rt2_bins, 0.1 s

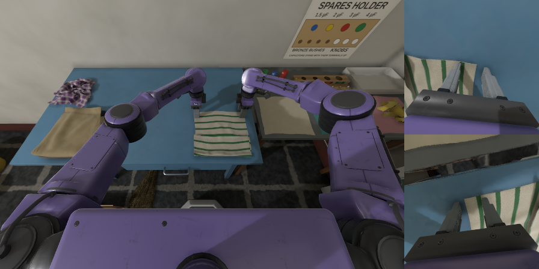R 613 -210 817, -5 0 -100, -100 0 5, 46. L 614 28 816, -5 0 -100, 100 -1 -5, 46. Base. Head 0 60. Camera 117 0 1435, 50 0 -87, 0 -100 0

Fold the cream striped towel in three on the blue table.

0 128 128 127 128 128 128 131 128 128 127 128 128 128 131 128 128 128 128 128
